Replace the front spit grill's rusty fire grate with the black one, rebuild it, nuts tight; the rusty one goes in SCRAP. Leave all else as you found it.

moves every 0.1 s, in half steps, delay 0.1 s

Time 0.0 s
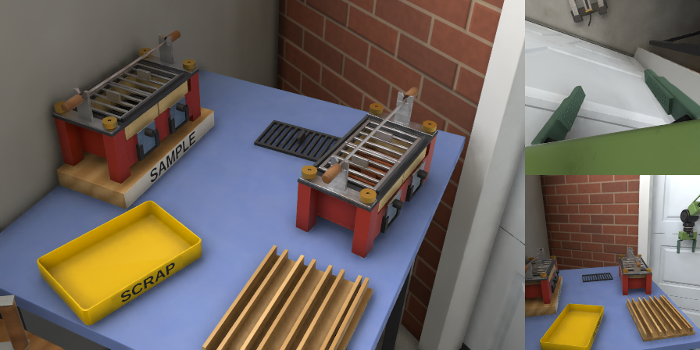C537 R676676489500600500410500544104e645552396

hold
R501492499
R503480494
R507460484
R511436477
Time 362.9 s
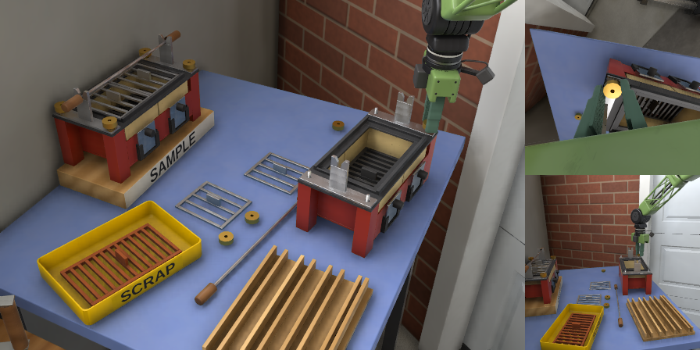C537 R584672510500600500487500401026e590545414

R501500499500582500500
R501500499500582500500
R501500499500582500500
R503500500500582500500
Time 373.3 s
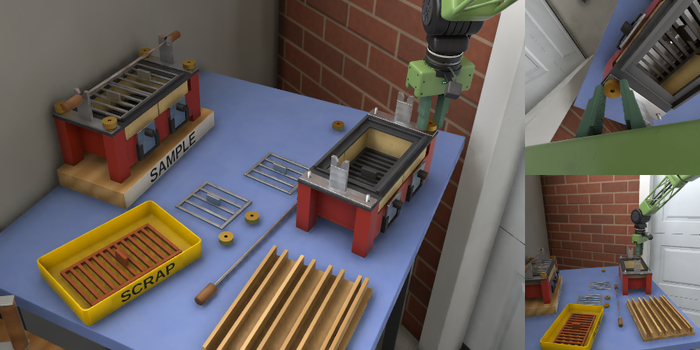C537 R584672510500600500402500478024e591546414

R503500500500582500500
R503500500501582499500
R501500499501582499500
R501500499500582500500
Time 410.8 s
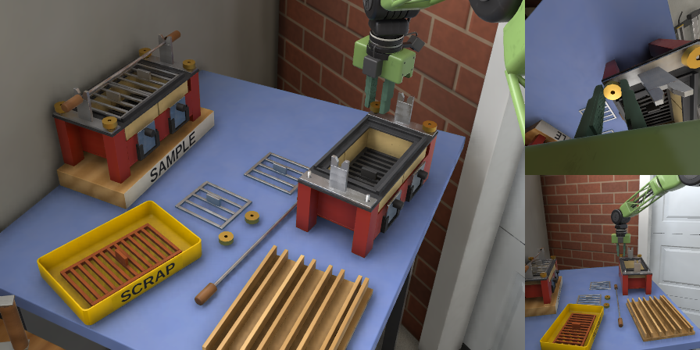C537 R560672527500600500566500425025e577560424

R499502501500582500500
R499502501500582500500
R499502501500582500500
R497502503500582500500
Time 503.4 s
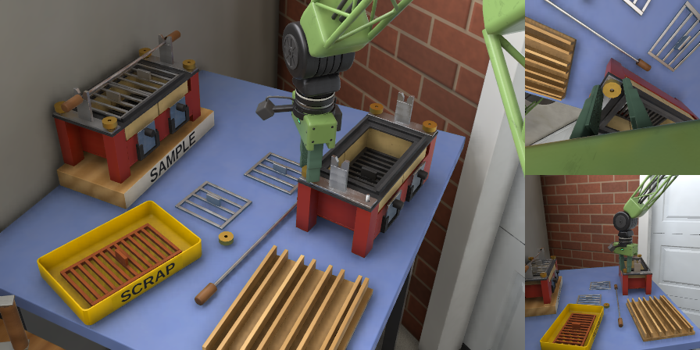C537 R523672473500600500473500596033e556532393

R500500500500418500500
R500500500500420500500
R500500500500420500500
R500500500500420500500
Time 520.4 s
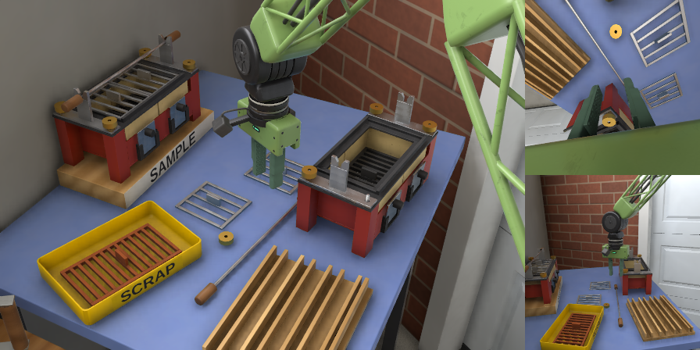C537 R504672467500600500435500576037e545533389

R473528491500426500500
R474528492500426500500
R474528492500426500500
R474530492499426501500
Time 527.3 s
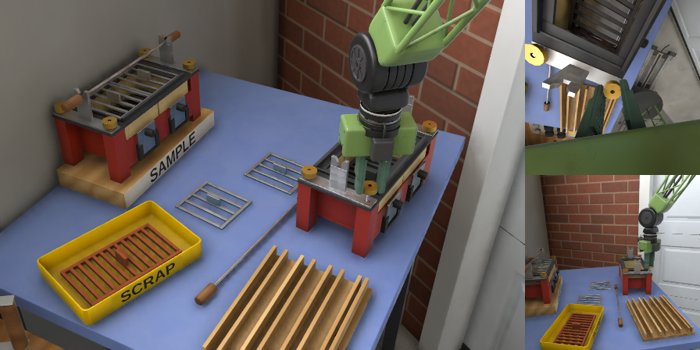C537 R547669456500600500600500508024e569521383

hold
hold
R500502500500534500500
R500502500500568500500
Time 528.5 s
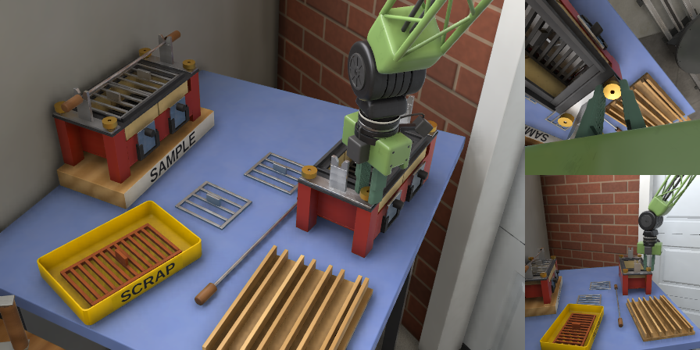C537 R547672456500600500552500415024e569522384

R501502501500582500500
R501502501500582500500
R500502500500582500500
R501502501500582500500
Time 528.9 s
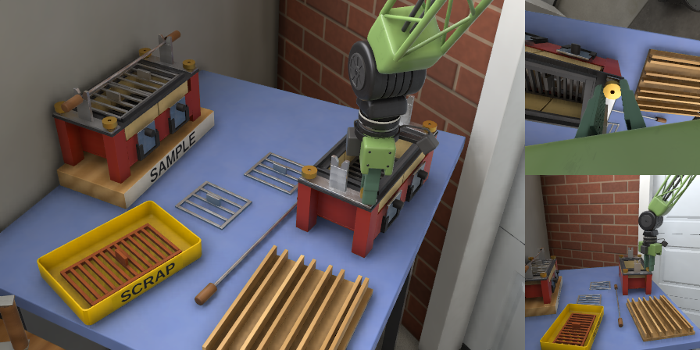C537 R547672456500600500493500400024e569522384

R501502501500582500500
R501502501500582500500
R501502501500582500500
R501502501500582500500
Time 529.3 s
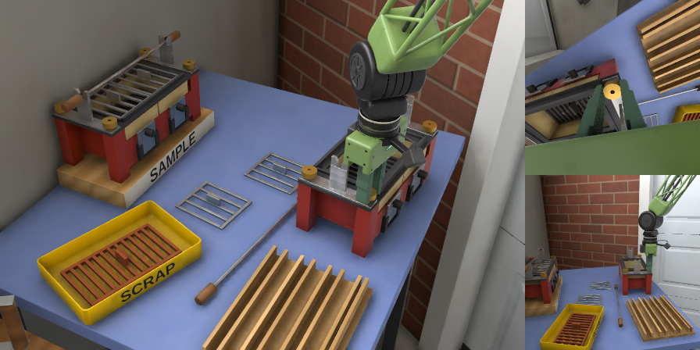C537 R547672456500600500431500428024e569522384

R501502501500582500500
R501502501500582500500
R501502501500582500500
R501502501500582500500
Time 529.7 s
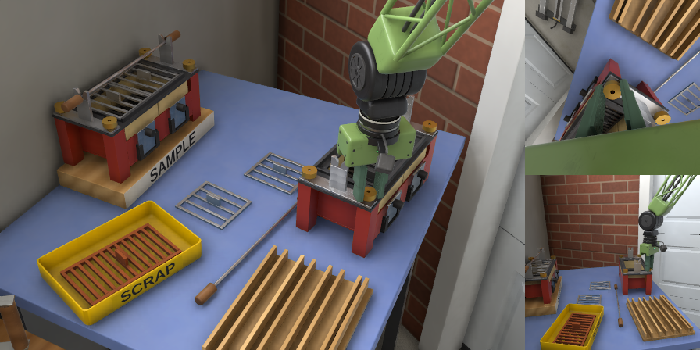C537 R547672456500600500402500481024e569522384

R501502501500582500500
R501502501500582500500
R501502501500582500500
R501502501500582500500
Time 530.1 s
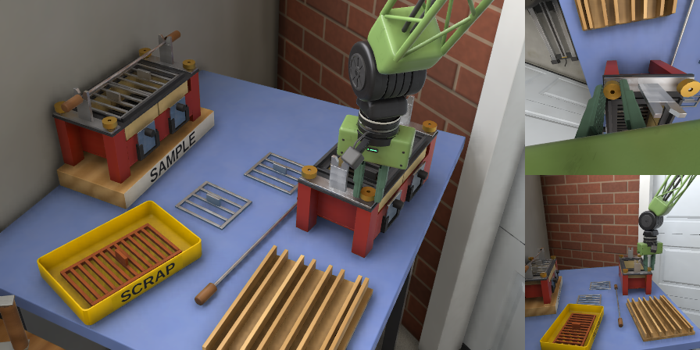C537 R547672456500600500409500542024e569522384

R501502501500582500500
R501502501500582500500
R501500501500582500500
R501500501500582500500
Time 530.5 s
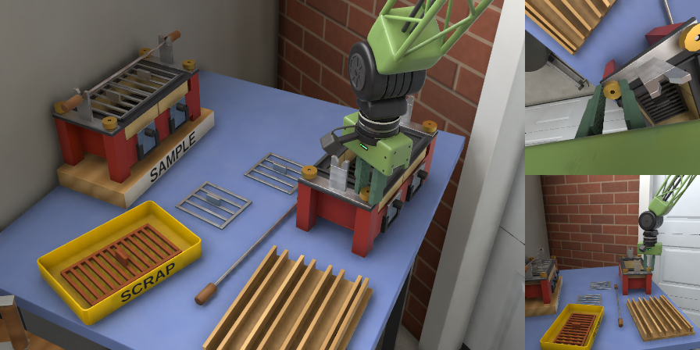C537 R547672456500600500450500587024e569522384

R501500501500582500500
R501500501500582500500
R501500501500582500500
R501500501500582500500
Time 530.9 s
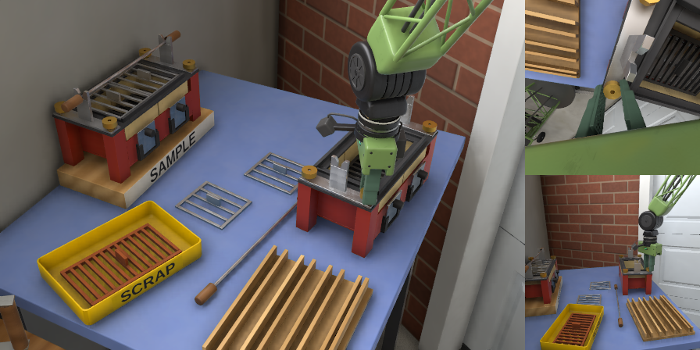C537 R547673456500600500510500599024e569522384

R501500501500582500500
R501500501500582500500
R501500501500582500500
R501500501500572500500
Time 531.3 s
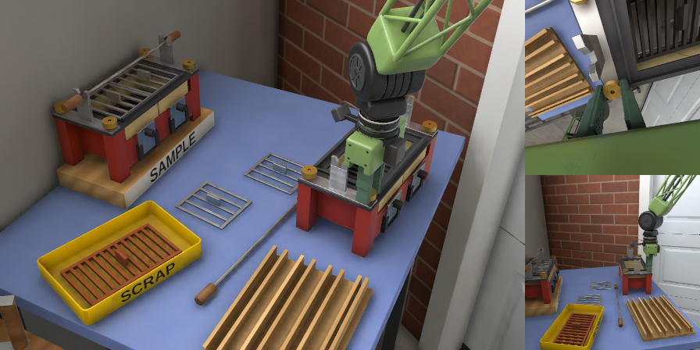C537 R547673456500600500566500575024e569522384

R501500501500540500500
hold
R501500501500502500500
hold
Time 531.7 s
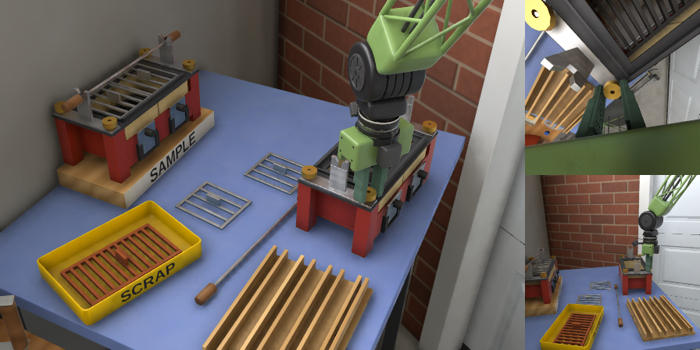C537 R547673456500600500587500550024e569522384

R501500501500502500510
R501500501500502500509
R500500500500500500500
hold
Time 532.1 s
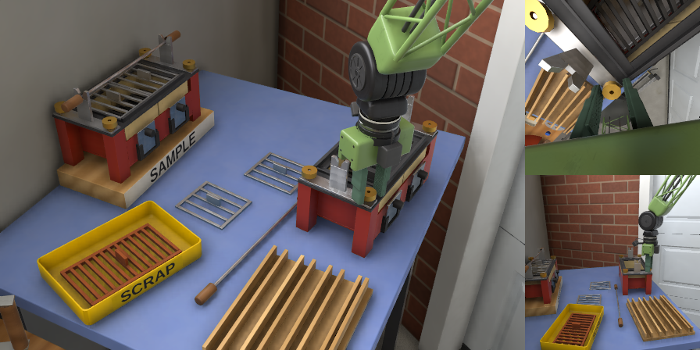C537 R547673457500600500587500549034e569522384

R500500500500490500500
R500500500500458500500
R500500500500430500500
R500500500500422500500
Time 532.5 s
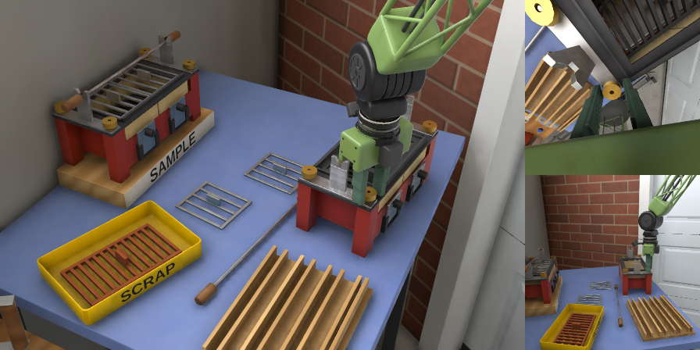C537 R547673457500600500579500561034e569522384

R500500500500420500500
R500500500500420500500
R500500500500420500500
R500500500500420500500
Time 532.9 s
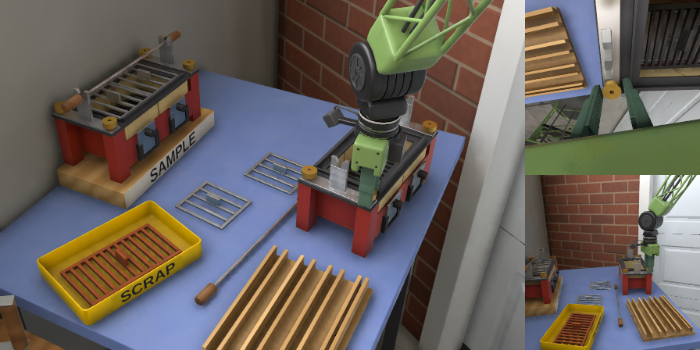C537 R547673456500600500537500593034e569522384

R500500500500420500500
R500498500500418500500
R500498500500418500500
R500500500500420500500
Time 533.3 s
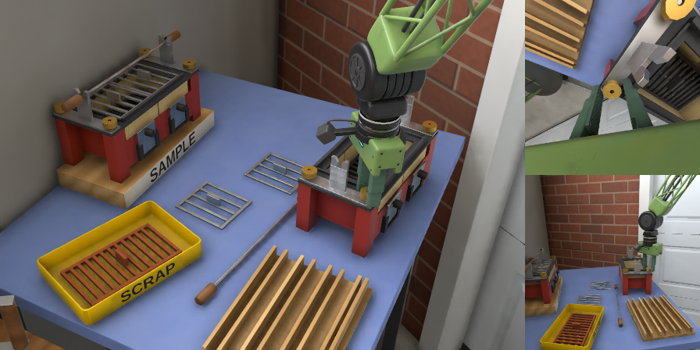C537 R547672456500600500469500595034e569522384

R500500500500420500500
R500500500500420500500
R500500500500420500500
R500500500500420500500
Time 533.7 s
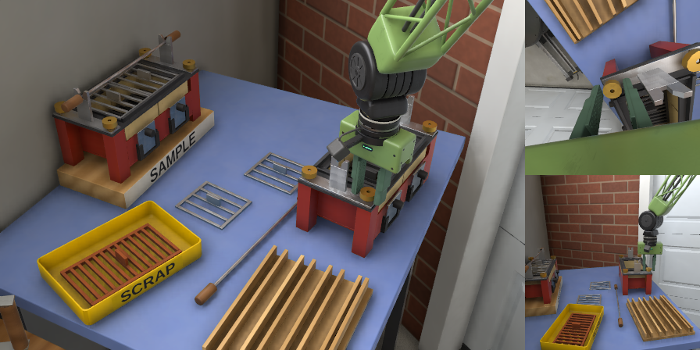C537 R547672456500600500424500565034e569522384

R500500500500420500500
R500500500500420500500
R500500500499420499500
R500500500500420500500
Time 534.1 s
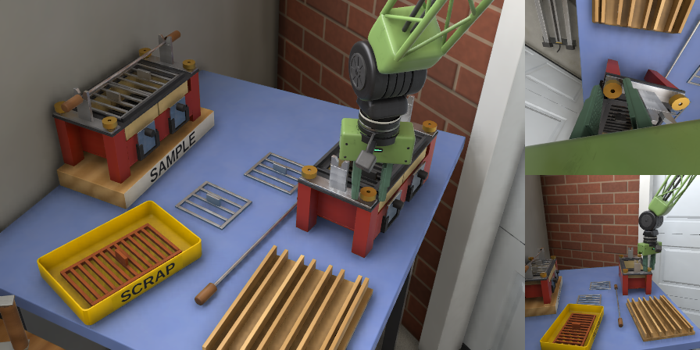C537 R547672456500600500400500510034e569522384

R500500500500418500500
R501498499500418500500
R499500499500420500500
R500500500500420500500
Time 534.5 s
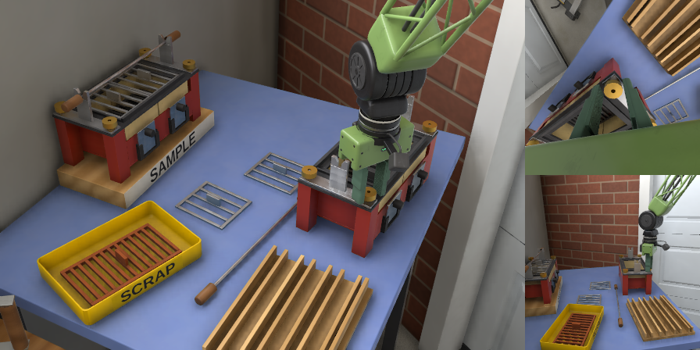C537 R547672456500600500418500443034e569522384

R500500500500420500500
R500500500500420500500
R500500500500420500500
R500500500500420500500
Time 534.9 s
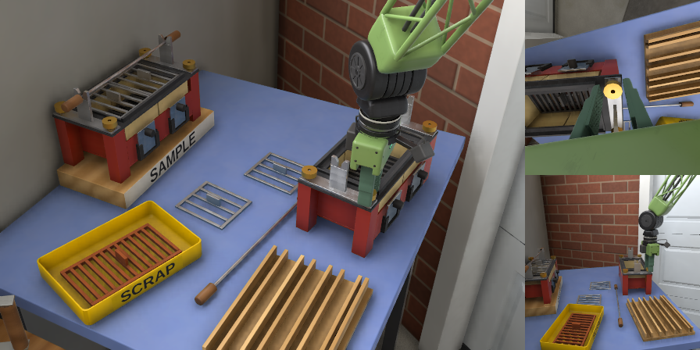C537 R547672456500600500466500406034e569522384

R500498500500420500500
R500500500500420500500
R500500500500418500500
R500500500500418500500
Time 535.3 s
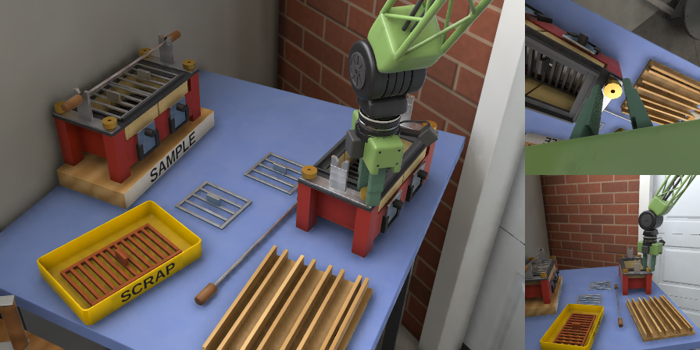C537 R547672456500600500526500403034e569522384

R500500500500420500500
R500500500500420500500
R500500500500420500500
R500498500500420500500
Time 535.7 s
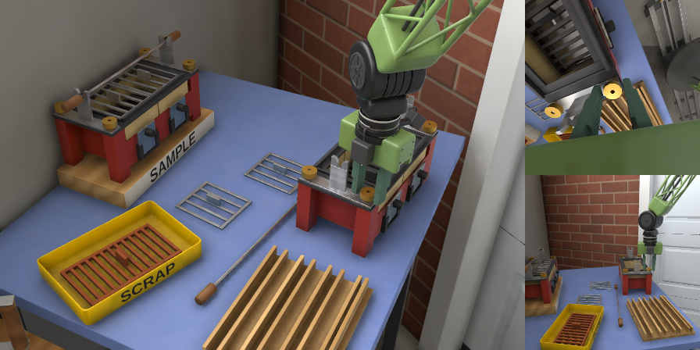C537 R547672456500600500572500431034e569522384

R500500500500420500500
R500500500500420500500
R500500500500434500500
R500500500500466500500
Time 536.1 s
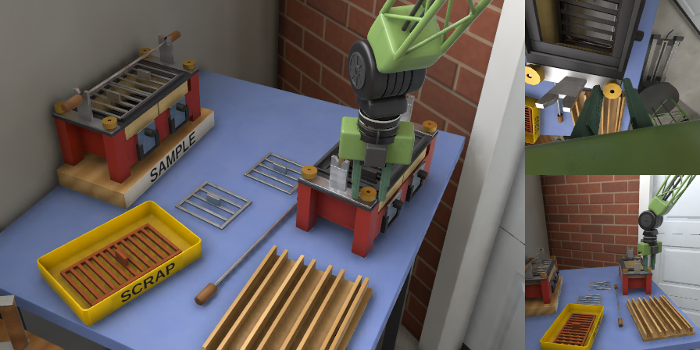C537 R547672456500600500600500493034e569522384

hold
R500500500
R500500500500502500466
hold
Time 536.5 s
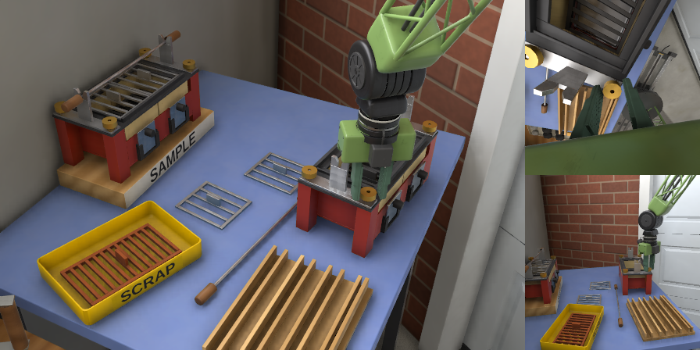C537 R547672456500600500600500508034e569522384

R500500500
hold
hold
hold
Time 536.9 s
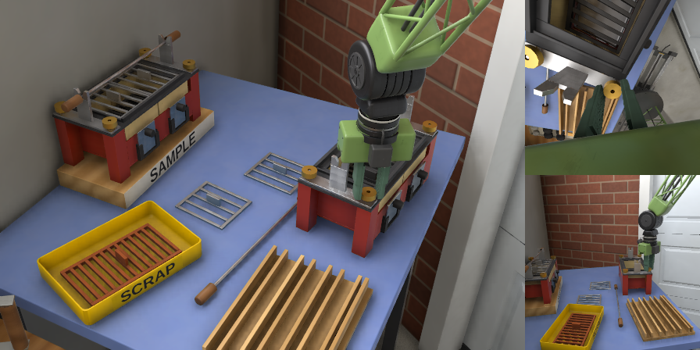C537 R547672456500600500600500508026e569522384

R500498500500516500500
R500498500500548500500
R500498500500572500500
R500498500500580500500
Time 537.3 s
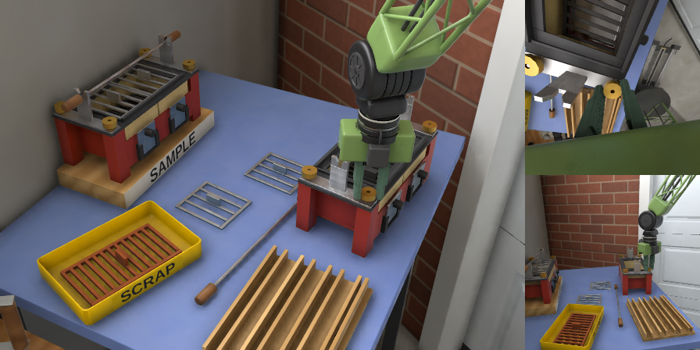C537 R547672456500600500600500498026e569522384

R500498500500580500500
R500498500500580500500
R500498500500580500500
R500498500500580500500
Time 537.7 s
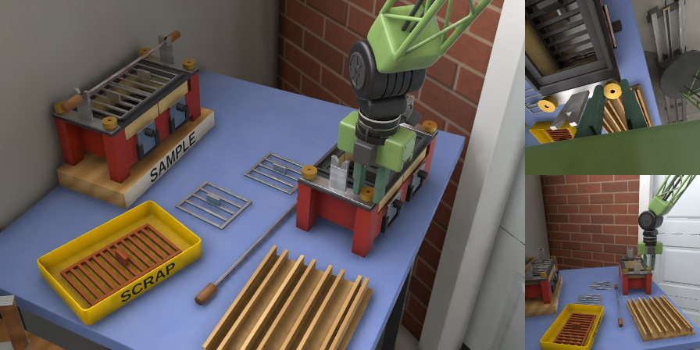C537 R547672456500600500576500435026e569522384

R500498500500580500500
R500498500500580500500
R500498500500580500500
R500498500500582500500
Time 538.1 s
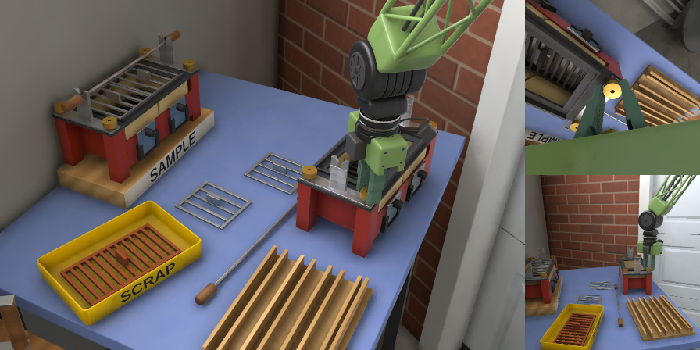C537 R547672456500600500532500405026e569522384

R500498500500582500500
R500498500500580500500
R500498500500580500500
R500498500500580500500
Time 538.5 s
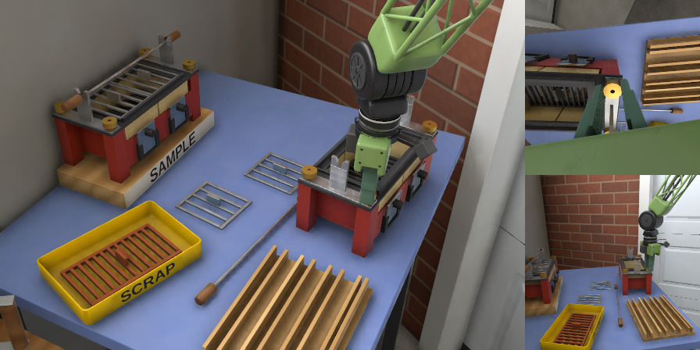C537 R547672456500600500464500407026e569522384

R501498501500580500500
R501498501500580500500
R500498503500582500500
R500498503500582500500
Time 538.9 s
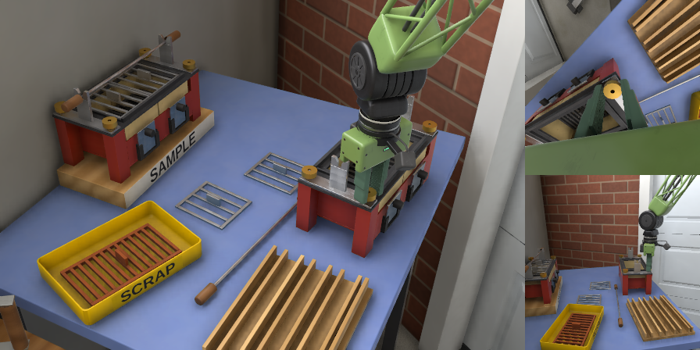C537 R547672456500600500417500445026e569522384

R501498501500580500500
R501498501500580500500
R501498501500580500500
R501498501500580500500
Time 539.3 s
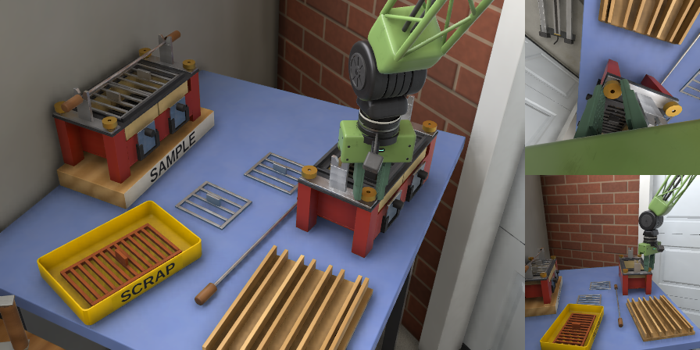C537 R547672456500600500400500504026e569522384

R501498501500580500500
R501498501500580500500
R501498501500582500500
R501498501500582500500
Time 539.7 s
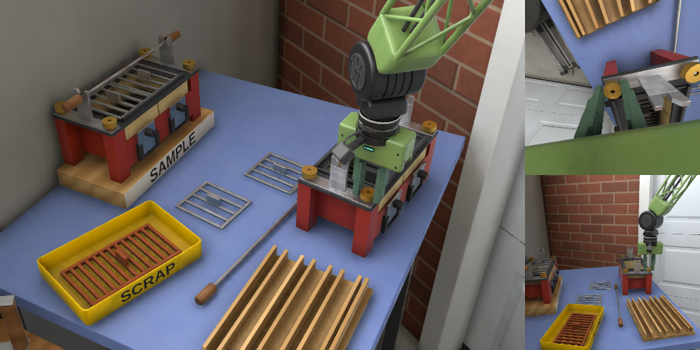C537 R547672456500600500420500561026e569522384

R501498501500580500500
R501498501500580500500
R501498501500580500500
R501498501500580500500
